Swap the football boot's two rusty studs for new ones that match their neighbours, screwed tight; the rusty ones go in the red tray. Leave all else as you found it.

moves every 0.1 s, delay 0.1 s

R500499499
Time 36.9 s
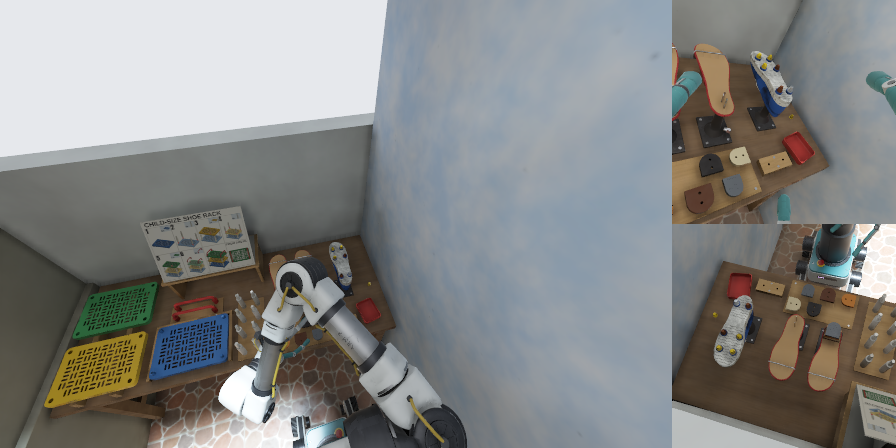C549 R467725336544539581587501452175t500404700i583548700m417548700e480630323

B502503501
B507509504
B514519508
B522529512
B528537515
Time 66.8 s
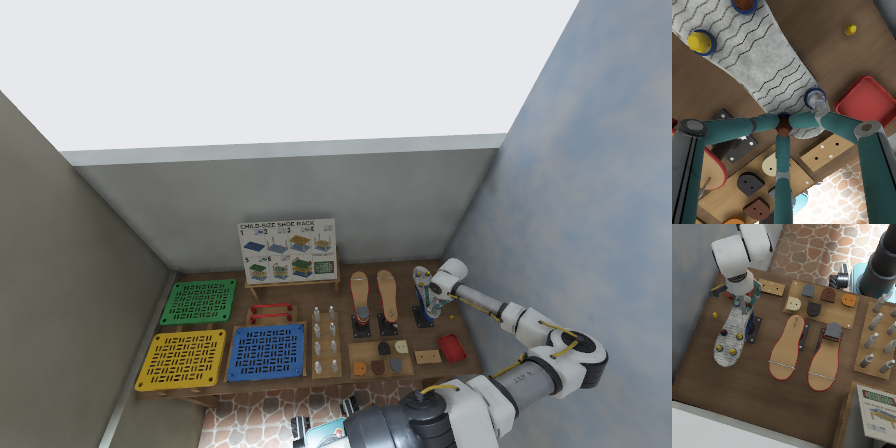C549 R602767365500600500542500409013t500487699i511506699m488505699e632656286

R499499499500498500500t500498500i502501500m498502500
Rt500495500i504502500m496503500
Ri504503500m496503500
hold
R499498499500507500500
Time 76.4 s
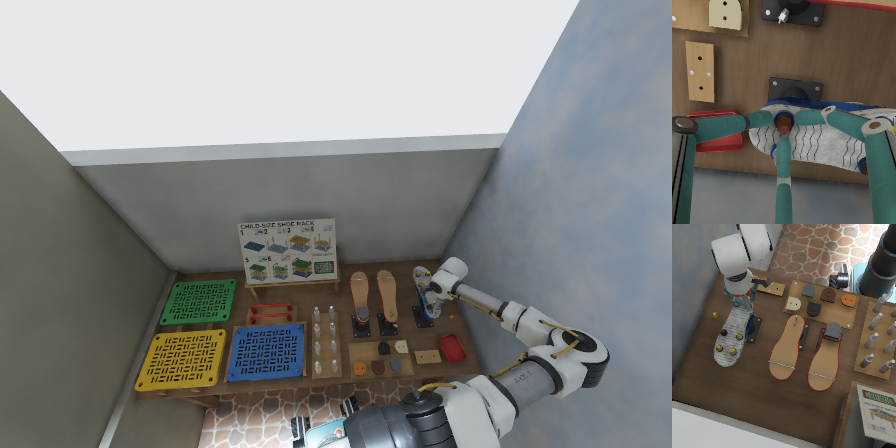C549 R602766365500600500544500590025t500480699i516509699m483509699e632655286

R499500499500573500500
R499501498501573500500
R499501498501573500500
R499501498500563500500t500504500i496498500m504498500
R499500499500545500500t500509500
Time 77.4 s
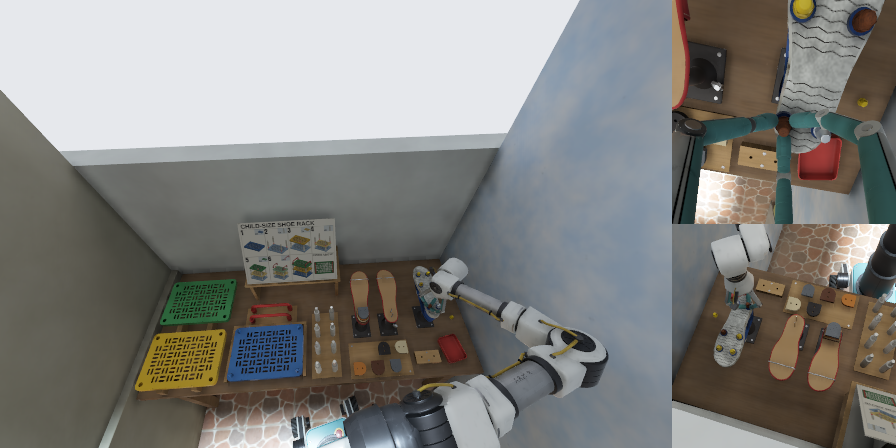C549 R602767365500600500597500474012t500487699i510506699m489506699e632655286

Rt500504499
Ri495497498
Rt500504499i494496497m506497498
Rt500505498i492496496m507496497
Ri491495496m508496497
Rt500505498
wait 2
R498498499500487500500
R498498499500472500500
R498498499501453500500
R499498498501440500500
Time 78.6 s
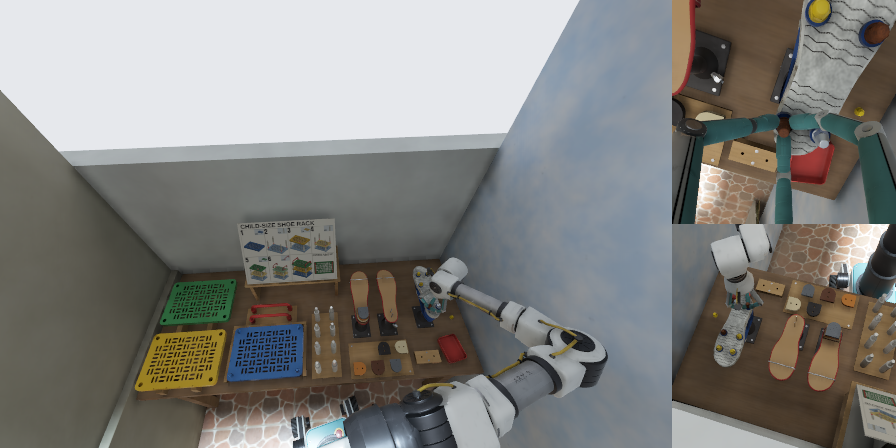C549 R602767365500600499600500493011t500488698i509507699m489506699e632655286

R499498498500432500500t500504499i493494497
R499498498500428500500
R499498499500427500500
R499498498500427500500t500505499i493493497m510497497
R499498498500427500500t500506498i491492496m511496496
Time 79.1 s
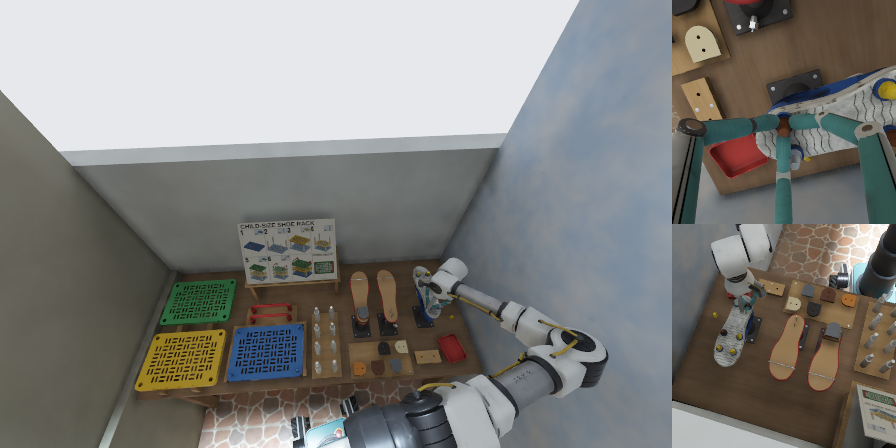C549 R602767365500600500560500580011t500488698i509506699m489505699e632655286

R499498499500427500500t500505498i492493497m510497497
R499498499500427500500t500506498i491493496m511496496
R499498499500427500500t500505499i492494497m509497497
R499498499500427500500
R499498499500427500500i493494497
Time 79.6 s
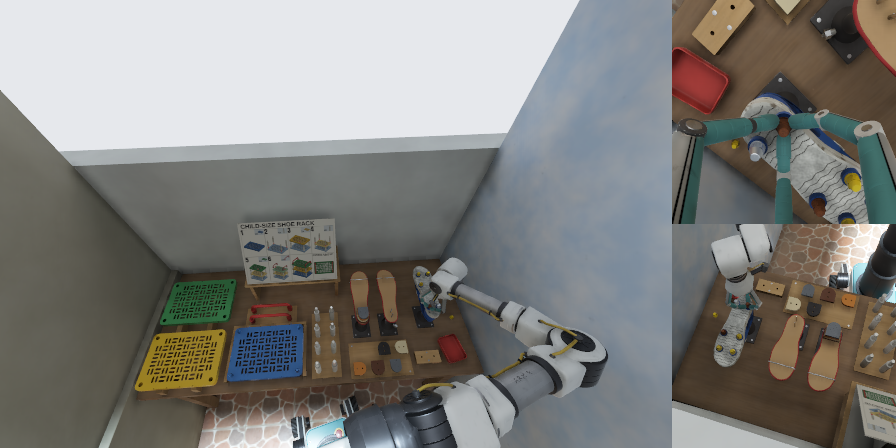C549 R602767365500600500459500591010t500488699i510506699m490506699e632655286

R499498499500427500500t500506498i492493497m510497497
R499498498500427500500t500507497i490493496m511496496
R499498498500426500500t500508497m512496496
R499498498500426500500
R499498499500427500500t500506498i491493496m510497496
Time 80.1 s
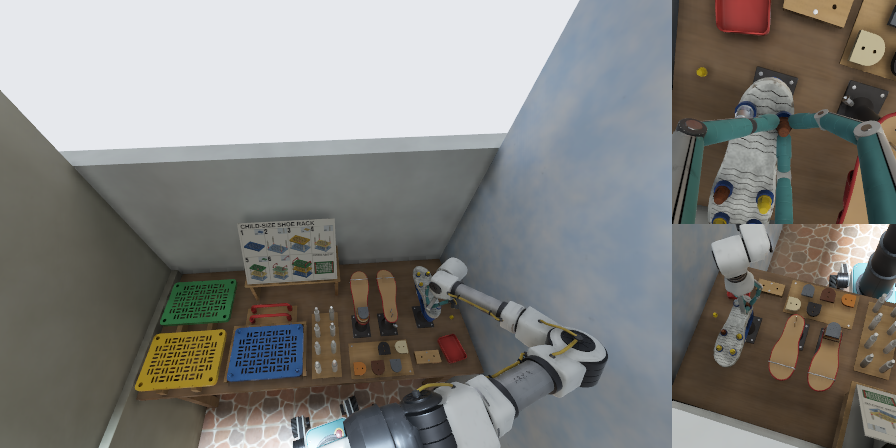C549 R602767365500600499400500508010t500488698i510506699m490506698e632655286

R499498499500427500500t500507498i489493496m512496496
R499498499500427500500t500508497i489492495m512495495
R499498499501427500500t500507498i490493496m511496496
R499498499501427500500i489493496
R499498499500427500500t500508498i488492495m512495496
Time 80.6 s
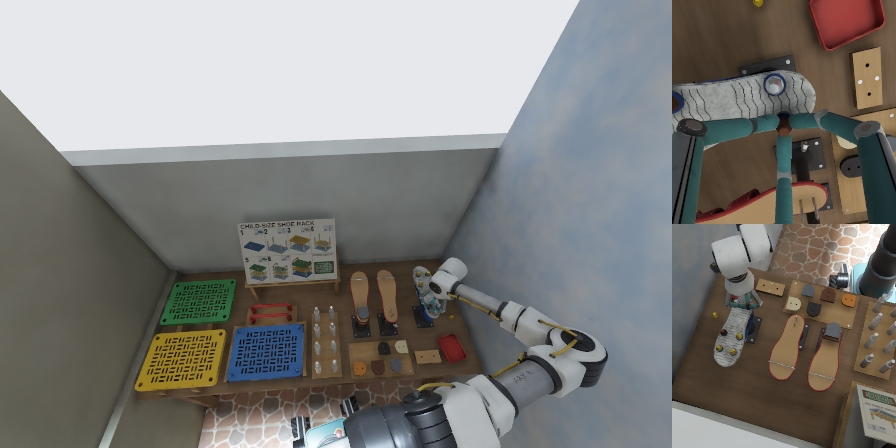C549 R602767365500600500445500417010t500488698i510506699m490506698e632655286

R499498499500427500500t500508497
R499498499500430500500
R499498499500445500500
R499498498500465500500
R499496498500483500500
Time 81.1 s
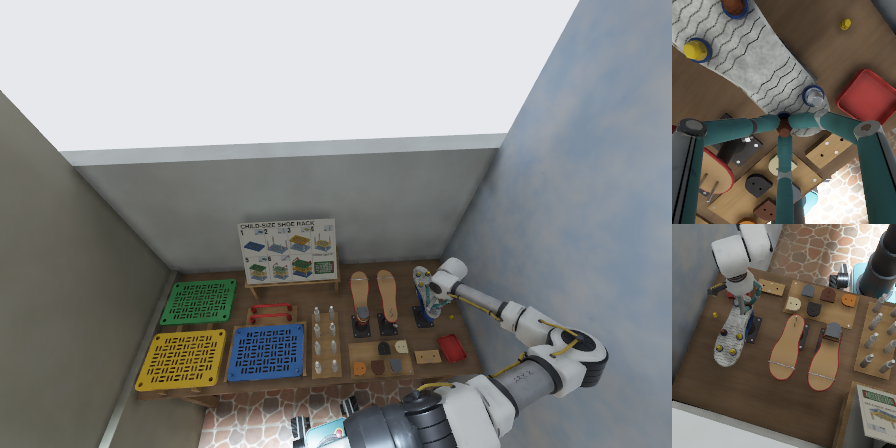C549 R602766365500600500537500407010t500489698i510506699m491507699e632655286

R499495498500493500500
R499495499
R499496499
hold
Rt500507498i487493495m511493495
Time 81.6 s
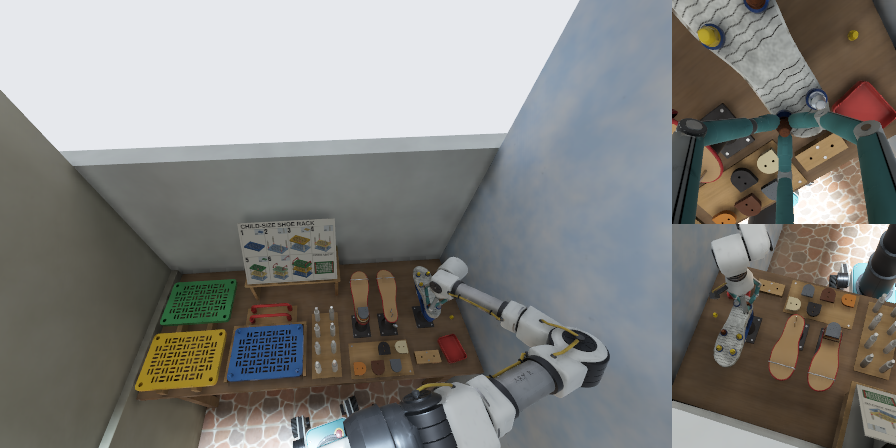C549 R602765365500600500546500411010t500489698i510505699m491507699e632654286

hold
hold
R499493498
R500488497501501500500t500504499i491496497m507497498
R503485493503505498500e503486492
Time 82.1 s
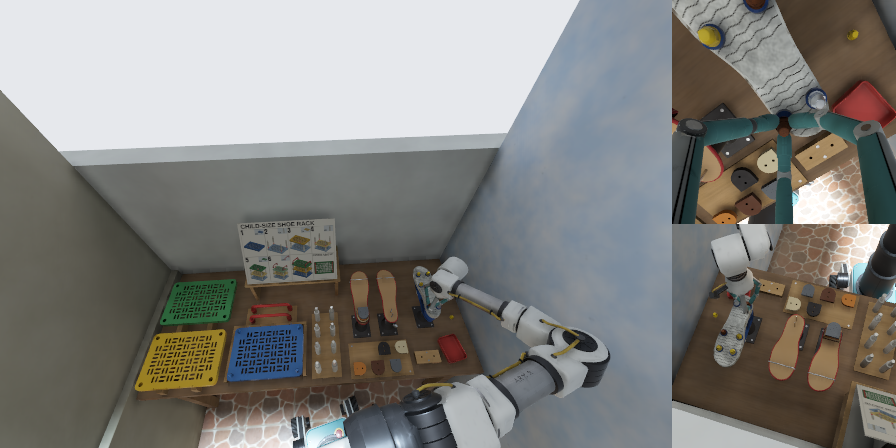C549 R602765365500600500546500411010t500488698i510505699m491506698e632654286

R506488488505510497500e503476488
R511496480509517495500m508496497e503467483
R516504472513525494500
R521515465516532494500
R524522460517538496500
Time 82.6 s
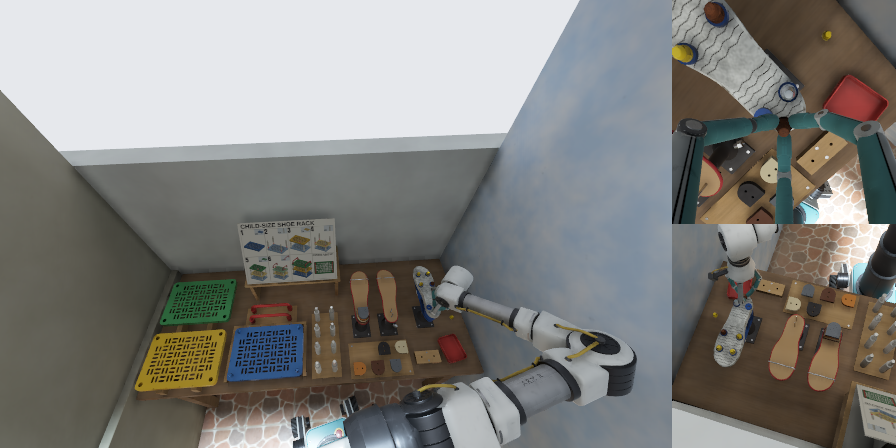C549 R607763359508599510525508404011t500488699i510506699m490506699e633643280

R527535457516544500500
R529545457515549503500
R529554459513550506500
R529558463511550507500
R527559468509546507500t500506498i490495496m509495496
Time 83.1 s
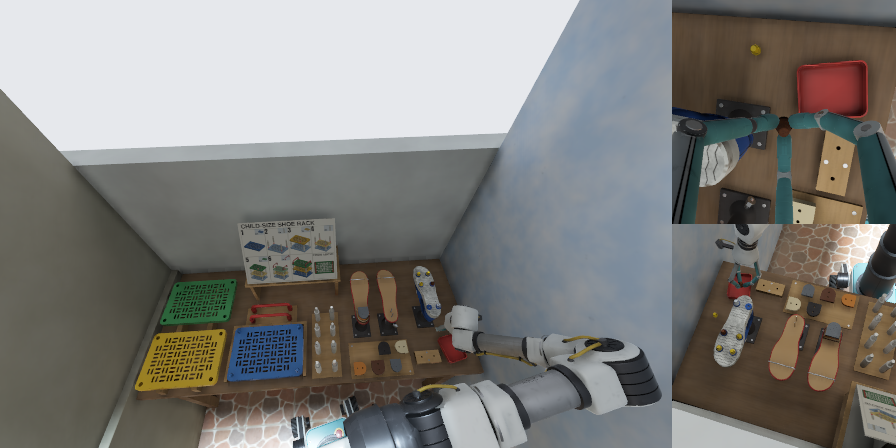C549 R620780343519596522461528412011t500488699i510506699m490506699e633638276

R524556474507540506500m510495496
R518546482505528504500
R512533491503517502500t500505498i492496497m507497497
R505518496
R501507499501503500500
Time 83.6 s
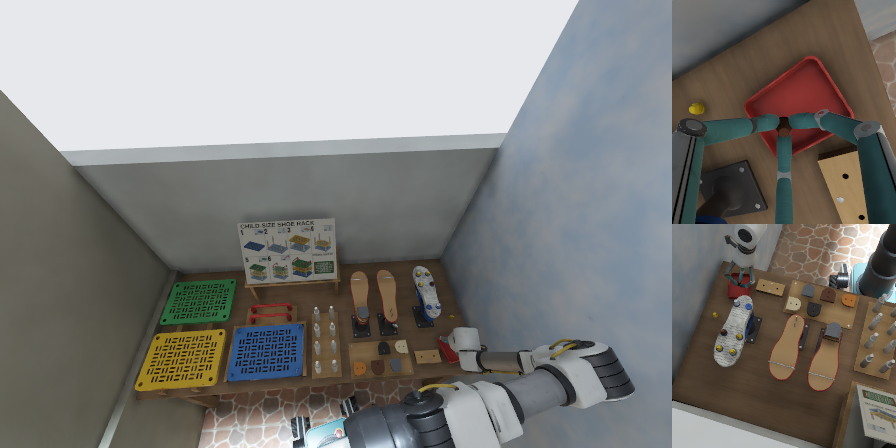C549 R629800334522595521425530441010t500488698i510506699m490506698e634651278

Rt500504499m508496497
hold
hold
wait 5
R501502501
R501507503
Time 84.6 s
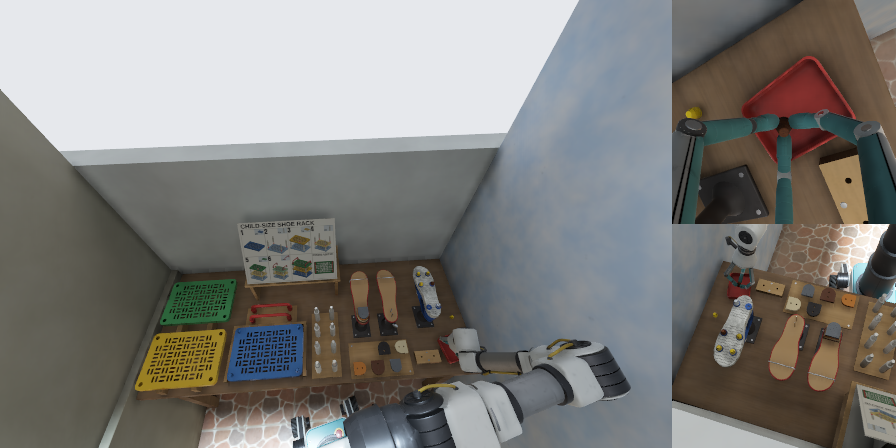C549 R629802334523595521424531443011t500488698i510506699m490506698e634652279

R502513504
R503516505
R503516505
R503513504t500504499i494497498m506497498
R501508502t500501499i498499499m502499499
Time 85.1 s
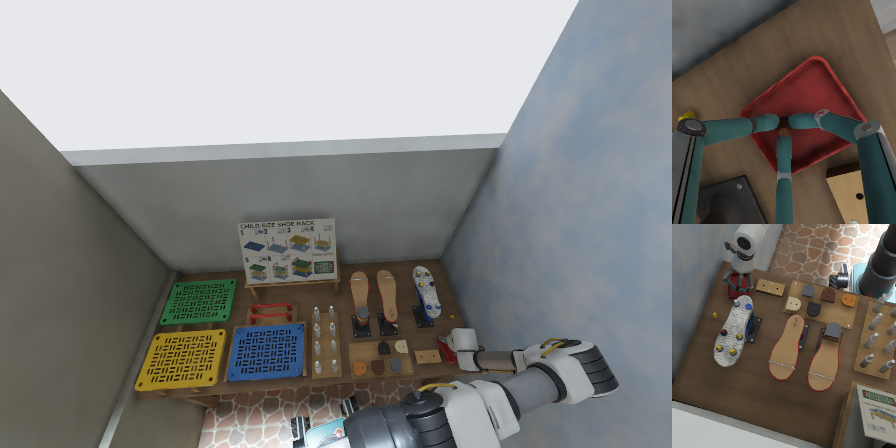C549 R630808336522595521424530443011t500488698i510506699m490506698e633657281

Rt500499500i501500500m499500500
Rt500499500i501501500m499501500
Rt500498500i501501500m499501500
Ri501501500m499501500
hold
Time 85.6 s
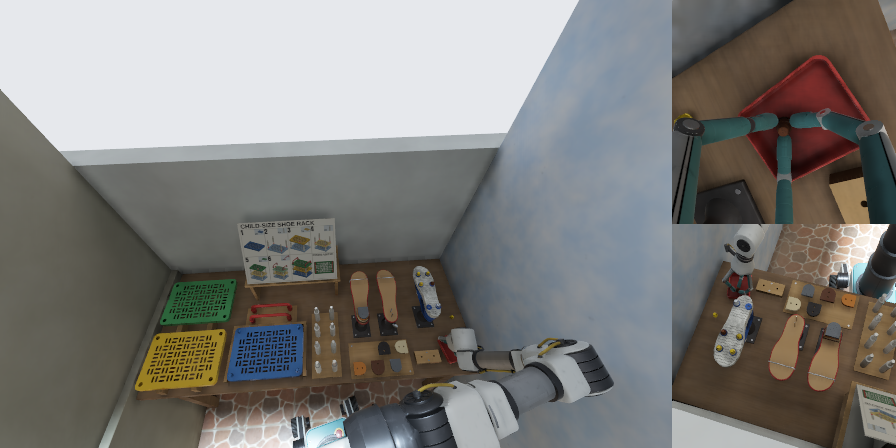C549 R631809337522595521424531443015t500486698i512507699m488507699e633659282

Rt500499501i502501500m498501500
Rt500498501i502501500m498501501
Ri502501500
hold
Rm499500500
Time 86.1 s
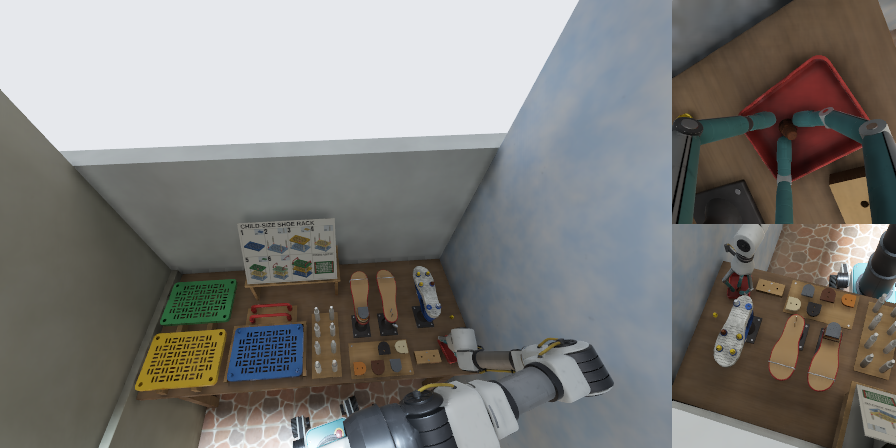C549 R631809337523595521424531443020t500483699i514509699m486509700e633659282

hold
R499498499t500497500i502501500m498501500
R498494499t500496500i503502500m497502500
R496488499500501500500i503501500
R488482501501504502500
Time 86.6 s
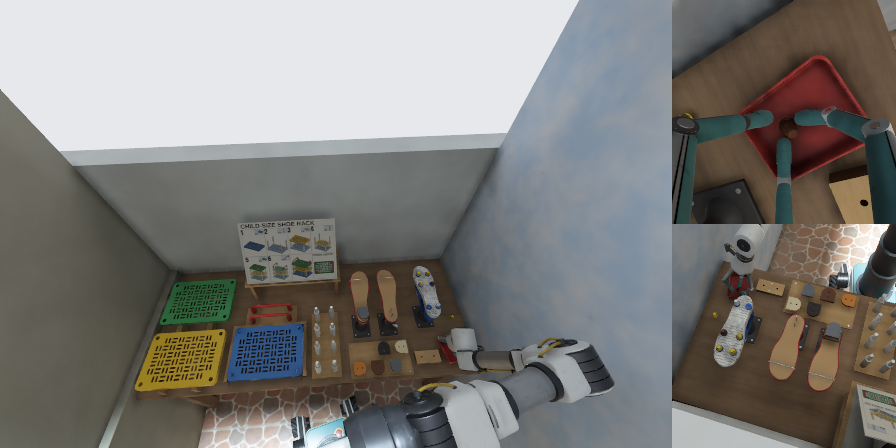C549 R631808337523595521424531443027t500480699i517510699m483510700e633659282

R476479504503509504500
R459480510505516506500
R443484516506523509500
R432490521506528512500
R428494524506532514500
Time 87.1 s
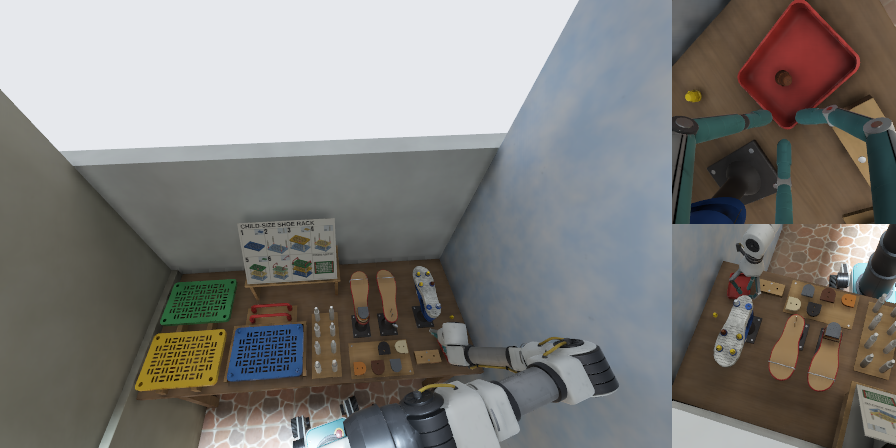C549 R616801341519596522412527461028t500479699i518510699m482510700e633657281

R428498525503534516500
R430501526500535518500
R436501525494532520500
R445502524489529520500e487520524
R455501520485524520500e486518524
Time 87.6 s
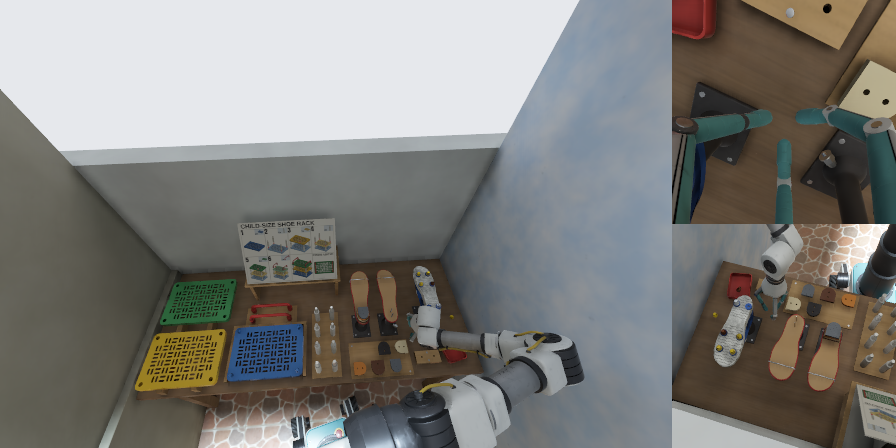C549 R587802352505599516400503508028t500479699i518510699m482510700e630668288

R462501517484520518500e486516523
R472502512486514514500e488512519
R480502507490509509500e490510515
R489501503495505505500
hold
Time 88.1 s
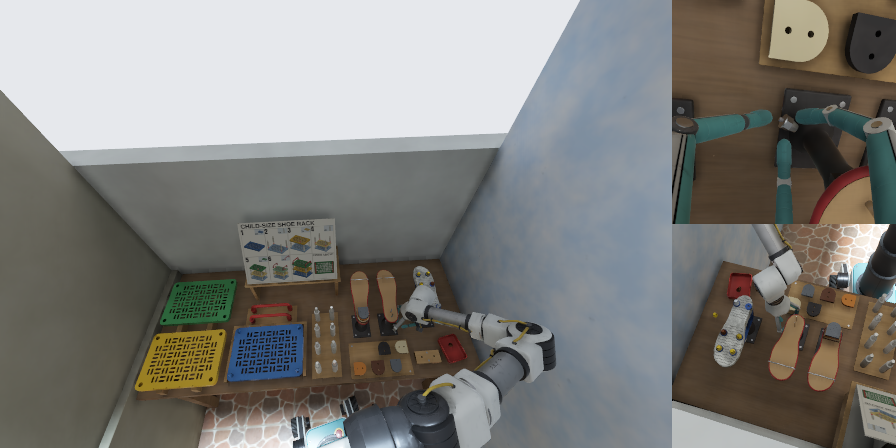C549 R572803357485599498407486533028t500479699i518510699m482510700e625675297

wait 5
R500499498
hold
hold
R499499498
hold
hold
R499501499501501499500
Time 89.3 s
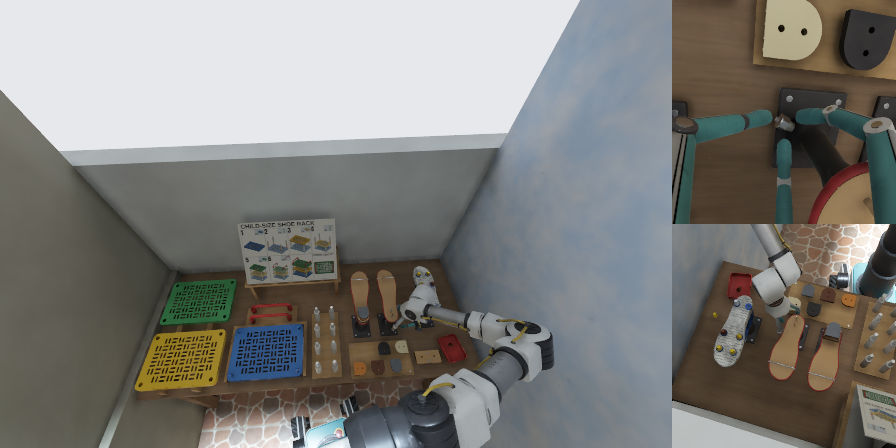C549 R572803357484599498407486534028t500479699i518510699m482510700e624675298

R498504500501502499500
R497509500502503498500
R497511501502503498500
R497512500
R498510500
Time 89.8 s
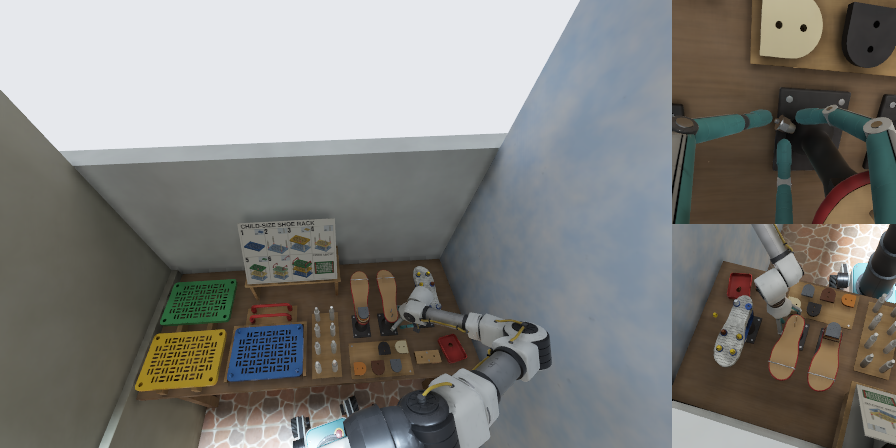C549 R571806358485599500408487537028t500479699i518510699m482510700e624677298

R499506499501501500500
hold
hold
hold
R499499499t500502500i498499500m502498500
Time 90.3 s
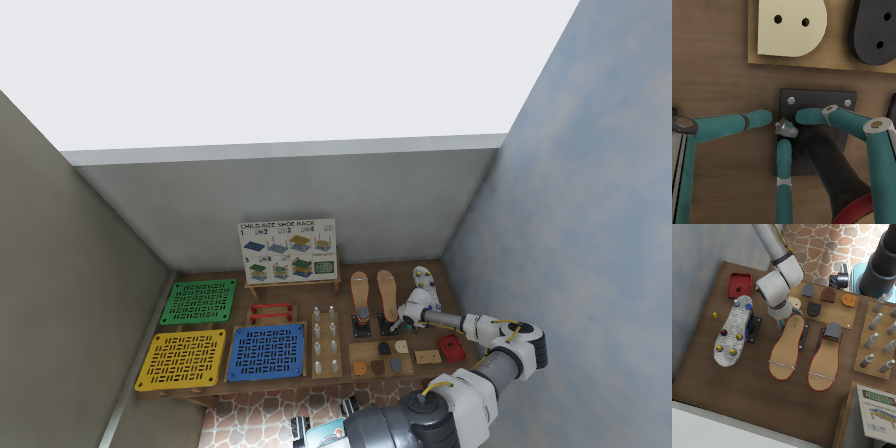C549 R571809358486599501408487538028t500479699i518510699m482510700e623679299

R499500499t500507500i493496500m507496500
Rt500509500i496498500m504497500
Rt500504500i496498500m505498500
Ri497499499m502499499
Rt500503498i492495497m507496497
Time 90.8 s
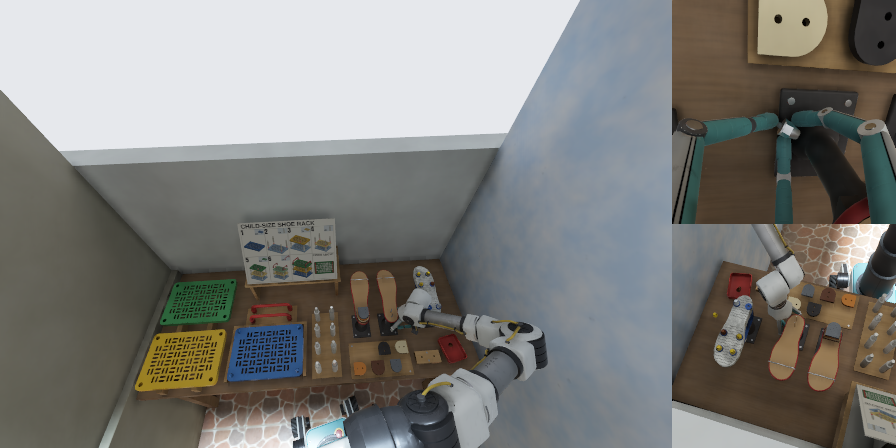C549 R571809358486599501408486538016t500486699i513508700m487507700e623679299

Ri493496497
Rt500504499i493496498
R501497497501499499500m506498499
R504494495
R514494489503496496500i493496498
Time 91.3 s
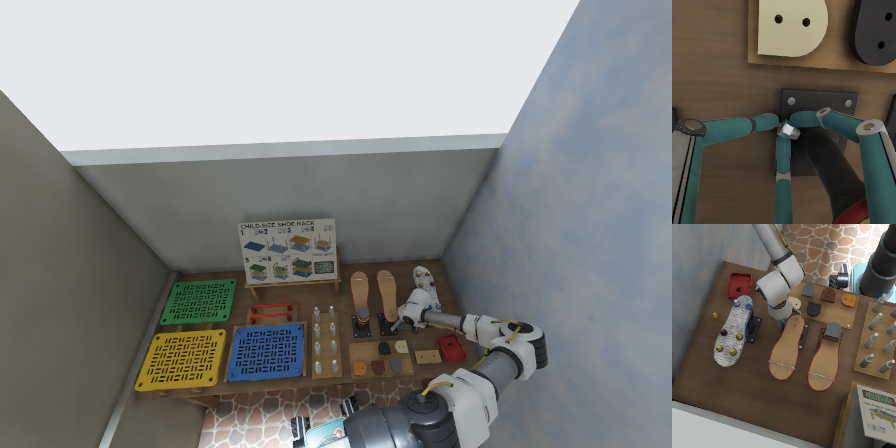C549 R571809358486599501408487537014t500487699i512507699m488506699e623679299

R526496482506493494500m507498498
R537499474506490493500t500504499
R545501469504488495500i492496497
R549501470500487499500i491496497m507497498
R549502472495487503500
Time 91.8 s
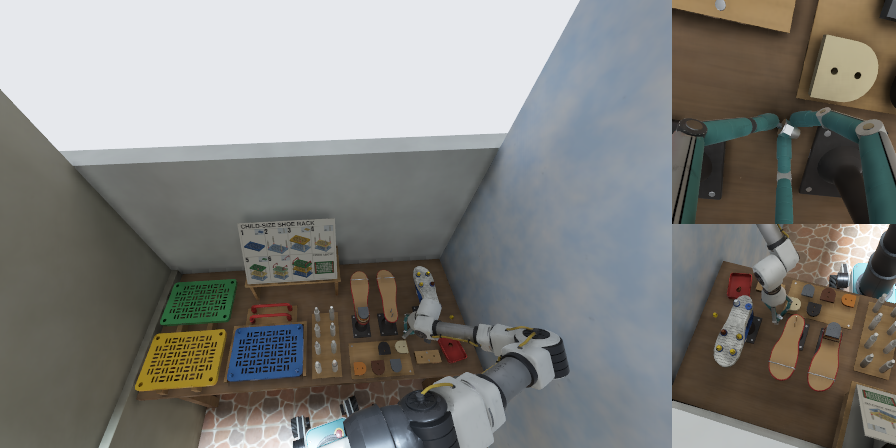C549 R585809350493600506404492525014t500487699i512506699m489507699e628673293

R541503478493489505500
R528504485494492505500m508497497
R515504491496495504500i491496497
hold
Rt500505498i490496496
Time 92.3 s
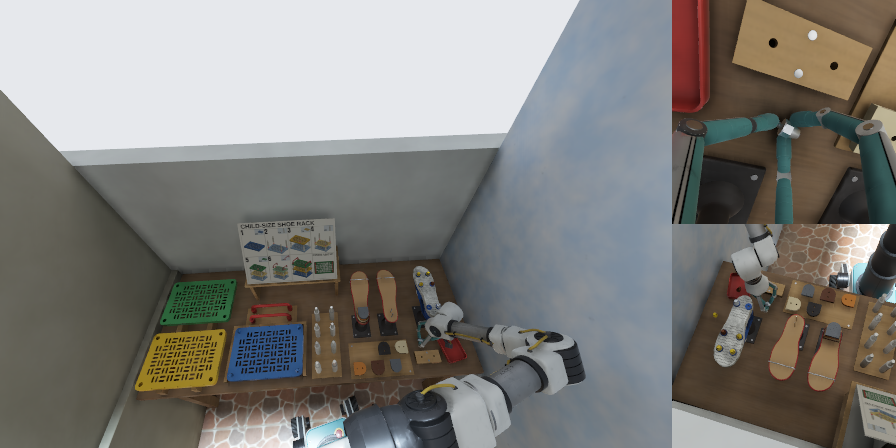C549 R598811342486599498402487513013t500487699i512507699m489506699e630667289

hold
Rt500504499
R499499499
hold
hold
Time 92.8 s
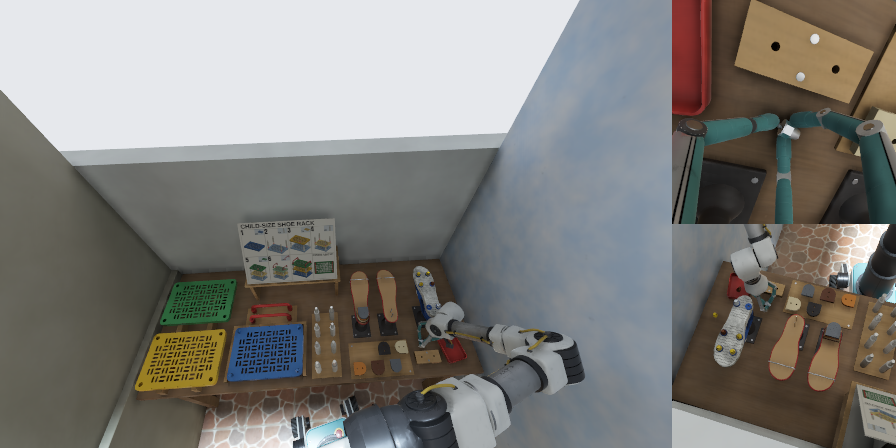C549 R598811341486599497402487513013t500488699i512507699m488507699e630667289

Rt500502499i495498498m505498498
Rt500500499i500500501m501500500
Rt500499500i501500500m499501500
Rt500498500i501501499m498501500
Rt500498500i501501499m498501500
Rt500497500i502501500m498501500
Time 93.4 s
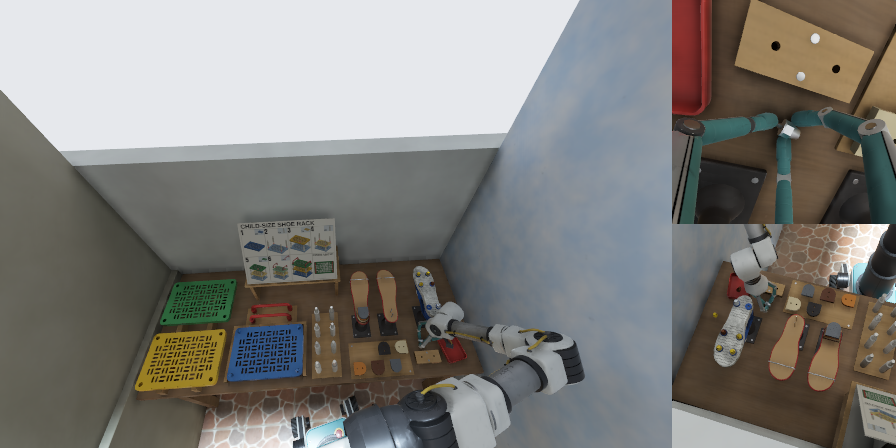C549 R599811341486599497402487513017t500486699i514508699m486508699e630667289

Rt500495501i503502501m496502500
hold
Ri502501500
Rt500497501
hold
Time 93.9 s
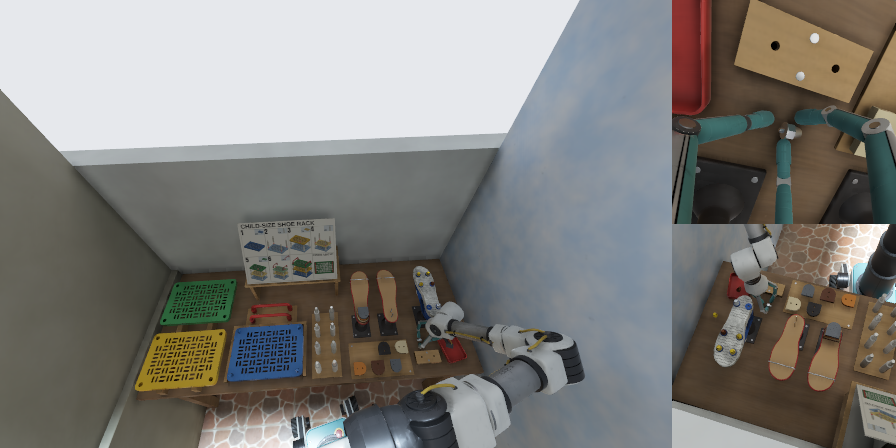C549 R599811342486599497402487513026t500482699i517510700m482510699e630667289

Rt500497501
Rt500497500
Rt500496500
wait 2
R499492498t500498501
R498486498501499498500
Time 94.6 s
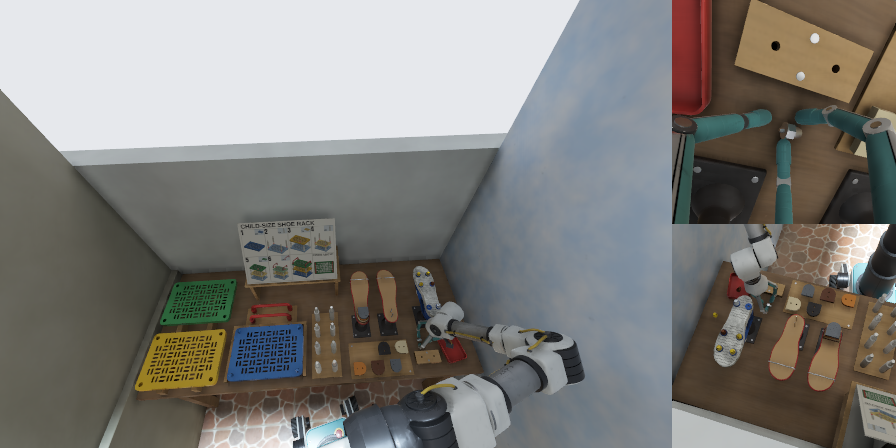C549 R599811342486599497402487513028t500479699i517510699m482510699e630667289

R493485498501497491500t500500501
R486489498502494483500t500502500
R481496499502492477500
R479499501502491474500
R480502501502492474500
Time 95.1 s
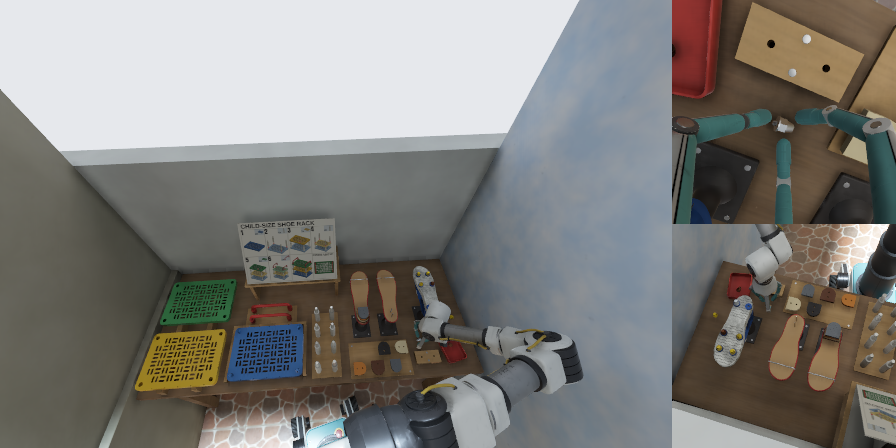C549 R596807341506600498400506506028t500479700i517510699m482510699e630668289

R481502501502492475500
R485505500501494480500
R490506500501496487500
R496506500501498493500
R499504499
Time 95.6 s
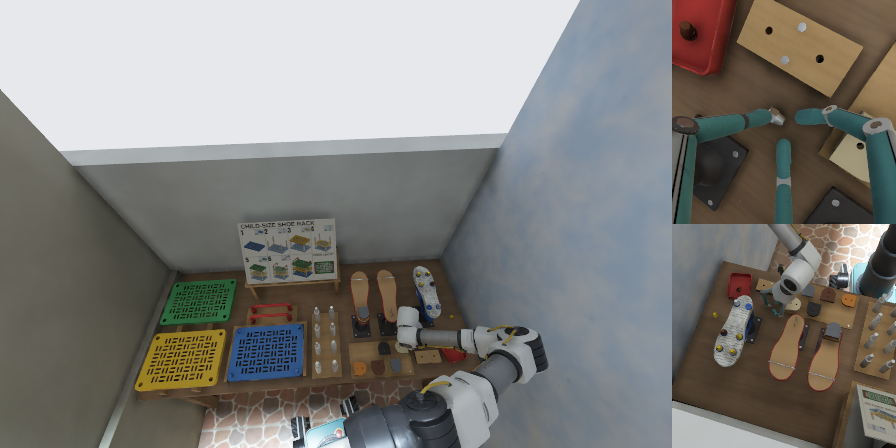C549 R592809342534594501406534497028t500479700i517510699m482510699e623682297

R500502498500500499500
R501501498t500501500
R503501498
R504500499t500501500
R506501498
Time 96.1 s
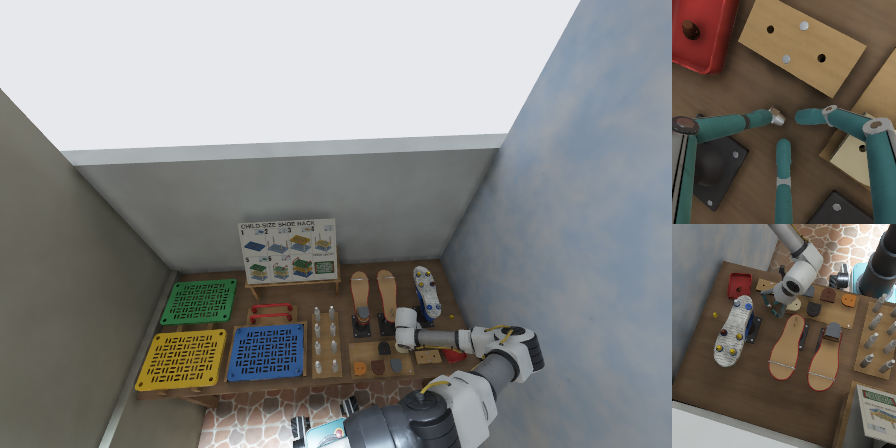C549 R593810342536593501407536497027t500480700i517510699m482510699e622684298

R506501499
R506502498
R505502499
R505502498
R505501499
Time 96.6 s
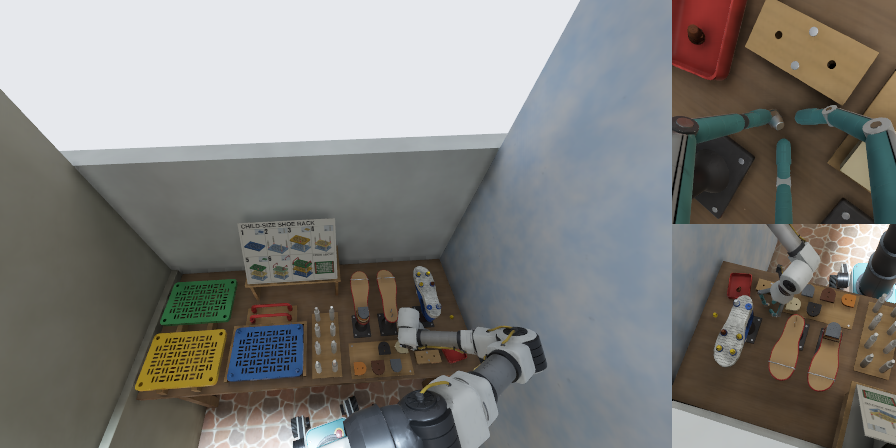C549 R595810342536593501407536497028t500479700i517510699m482510699e623683297

R505500499t500502499
R505499499
R505499499
R506499499
R506499499
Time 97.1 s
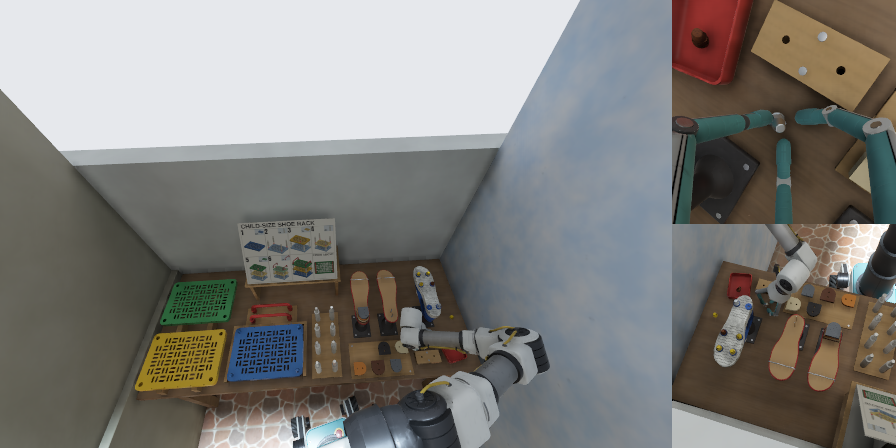C549 R597811342536593501407536497027t500480699i517510699m482510699e623682296

R505499499t500500501
Rm500501500
Rt500499500
hold
hold
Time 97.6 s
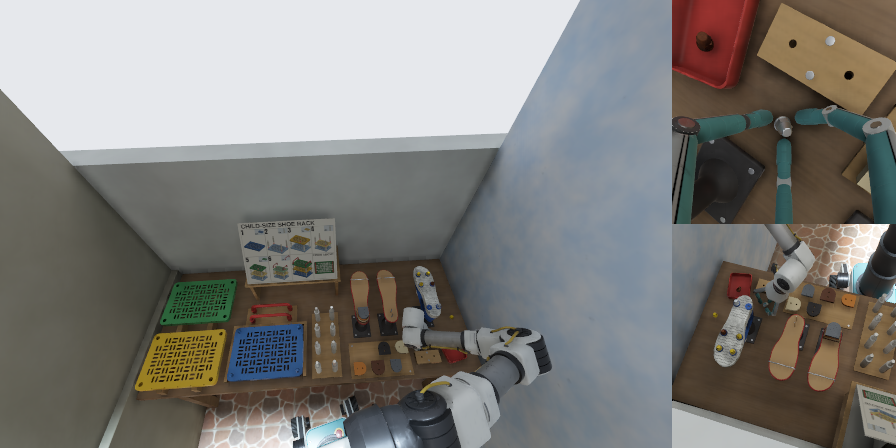C549 R599811342536593501407536497027t500480699i517510699m483510699e624681296

hold
hold
R500500499t500502500i498499500m501499500
R500500498500500499500t500507500i496498500m506496500
Rt500509500m508495500
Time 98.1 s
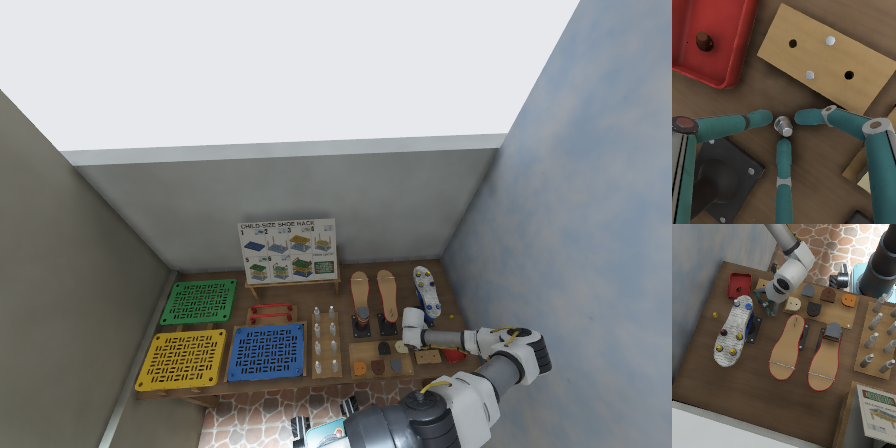C549 R599811342536593501407536497025t500481699i516509699m483509699e624681296

Rt500504500i496498500m504498500
Rt500499500i496498500m503499500
Ri496498500m500501500
Rt500505499i497498499m505498499
Rt500509497i492496496m510495496
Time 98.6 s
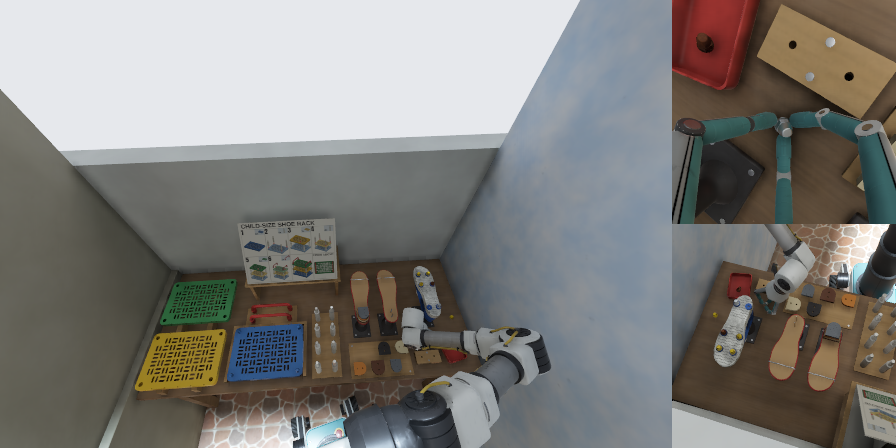C549 R599811342536593501407536497014t500485699i511506699m488506699e624682296

R500498499t500507498i493496497m509495497
R499496499t500506498i492496497m510495496
R499494499
Ri492497497
hold
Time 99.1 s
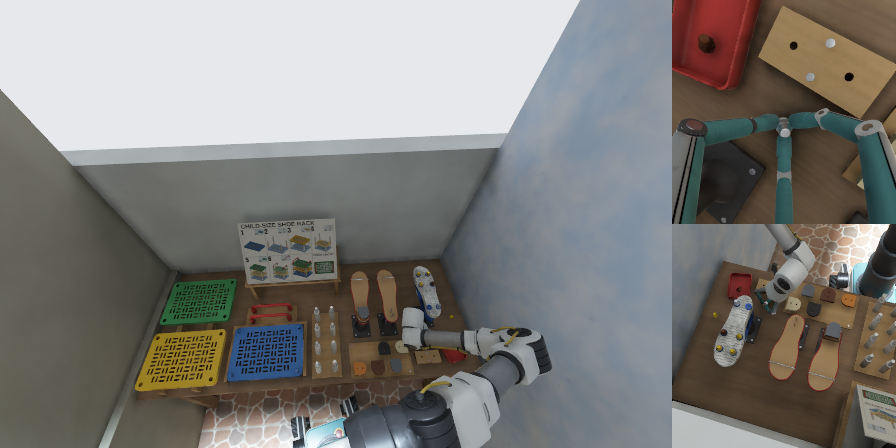C549 R599810342536593501407536497011t500488699i510505698m490506699e624681296

hold
hold
R499493499
R497485500502501501500
R496471502506504505500
R495458505511508509500
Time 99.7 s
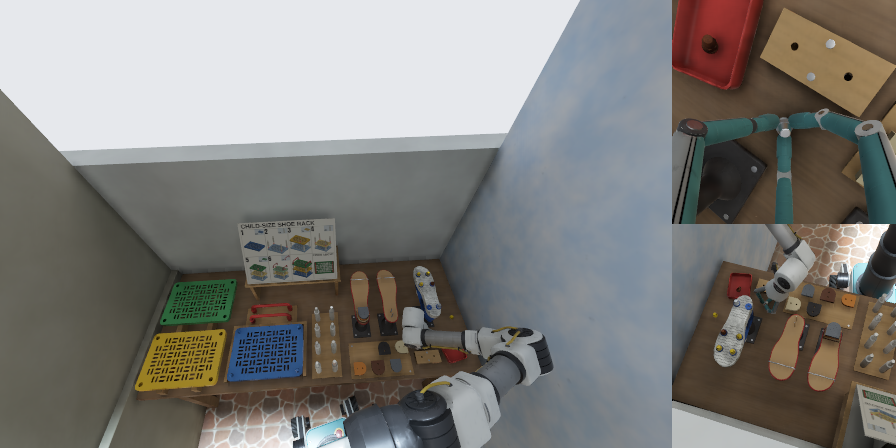C549 R599808342536593501407536497011t500488699i510506698m490506699e624680295

R496445510516513514500
R497437513518517517500
R498432518516519518500
R499431521511520518500
R504436527503519517500
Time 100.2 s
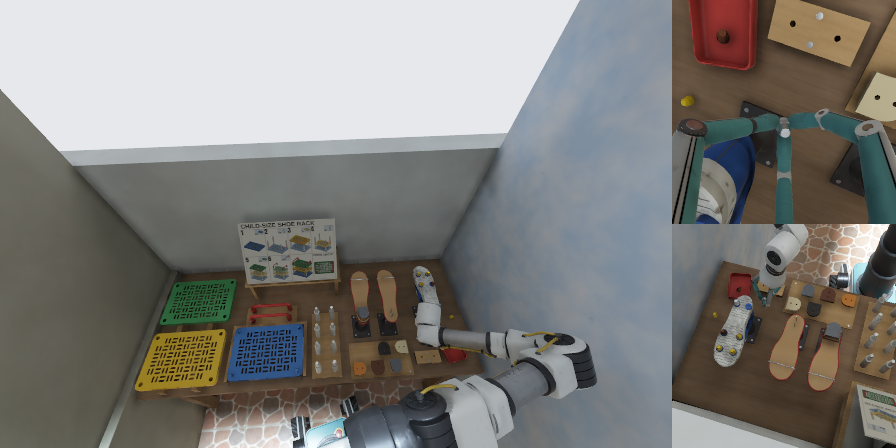C549 R597787348520597516404517521011t500488699i510506698m490506699e632660285

R510445530496517518500i492498497
R514458531491513517500
R515470529489510516500
R513482522489507513500
R509491516491505511500
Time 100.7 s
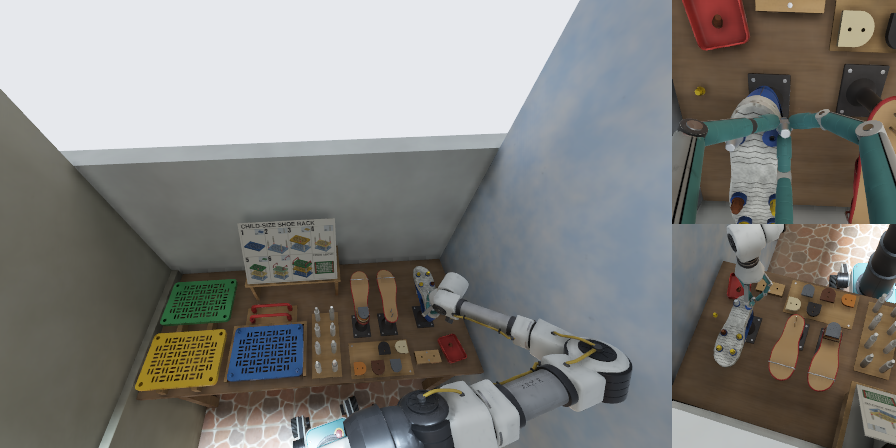C549 R600766360499599510410495543011t500488699i510506698m490506699e634649279

R505500510493503508500
R503505506496502505500t500506498m511495496
R501506502i491497498
hold
Ri491497497
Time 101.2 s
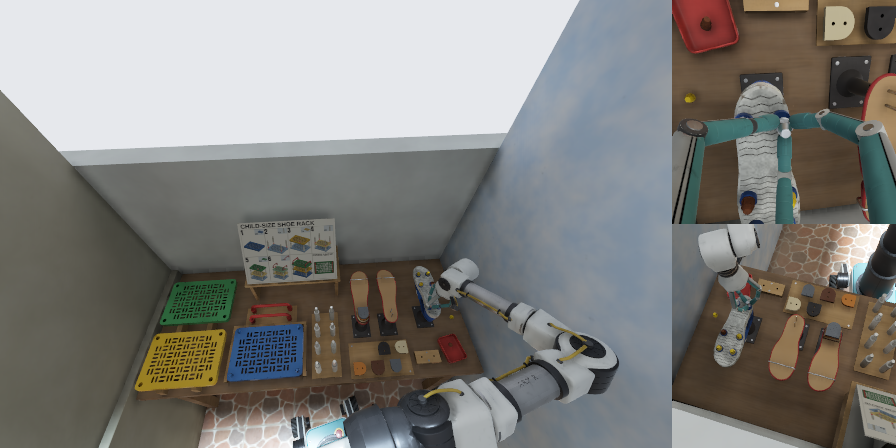C549 R602765364488599501413489548011t500489698i510506698m490507699e633653283

hold
hold
R499500499500500501500
R500501498501500503500
R501501498501500504500
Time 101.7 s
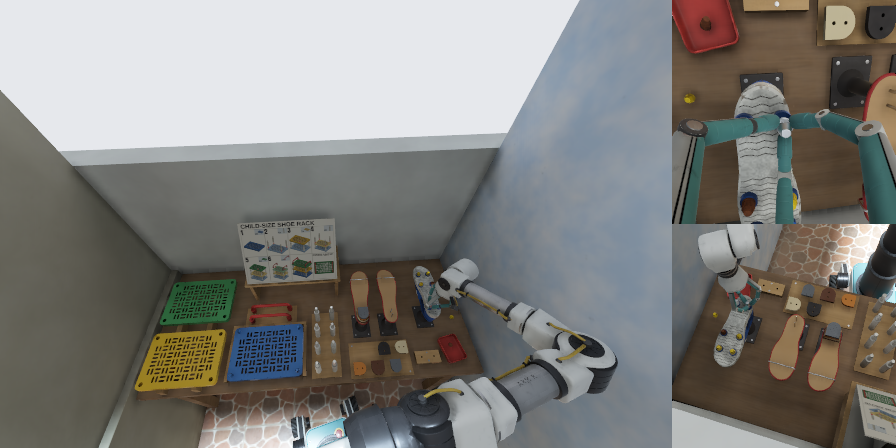C549 R602766365488599501413489548010t500489698i510506699m490507699e633653283

R501501498501500503500
hold
R499501499i490498497m512494495
R499501499
R499501498
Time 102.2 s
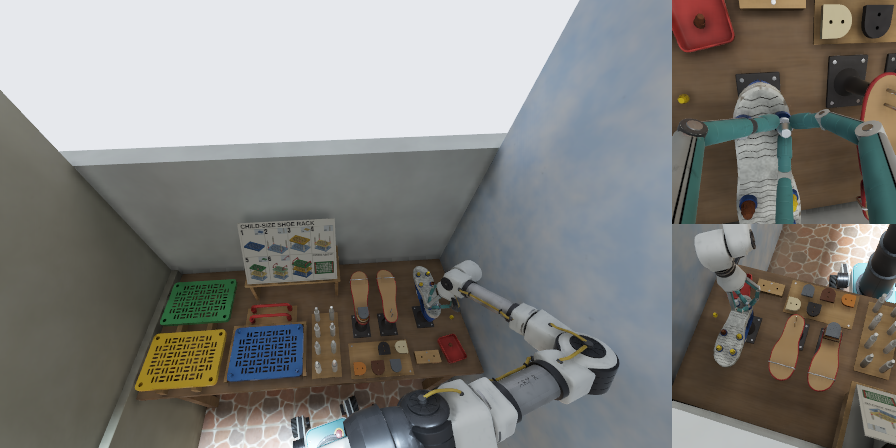C549 R602767365484599502414485548010t500489698i510506699m490507699e633653282

hold
R499501499i490496496m513494495
Rt500507498i488495496m514493494
R499498499t500508498i487495495m515492494
hold
Rm514493494
hold
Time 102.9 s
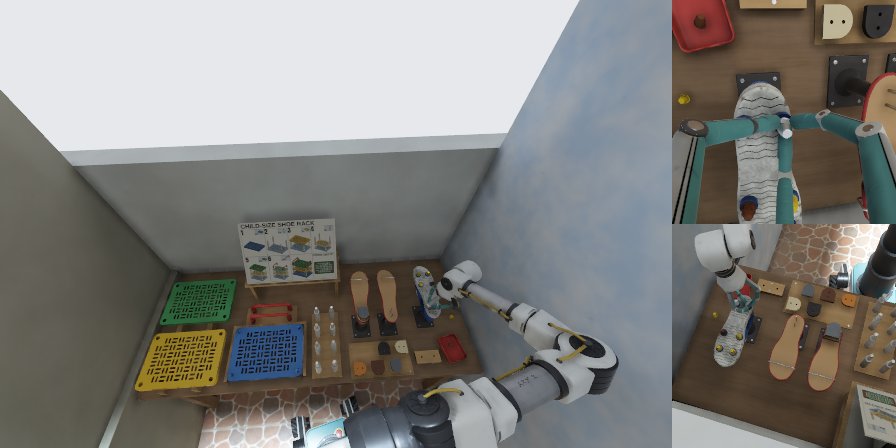C549 R602767365484599502414485548010t500489698i510507699m490507699e633653283

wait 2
R498499498501511500500
R498499497501524500500m515492494
R498499497500541500500
R498499497500552500500t500505499i490497497m511494496
R498499497500552500500t500502500i497499499m504498499
